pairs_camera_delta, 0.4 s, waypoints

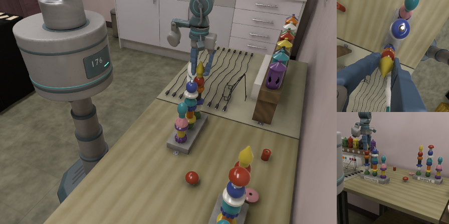R 104 -155 966, -2 79 62, -95 -21 24, 31. Base. Camera 731, 0 -78 -62

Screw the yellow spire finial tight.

position x=+10 y=-7 z=+10 rotation rx=+0.0 ry=+39.9 rz=+30.8 grip=-31 | base forward=+0 left=+0 turn_left=+0.0
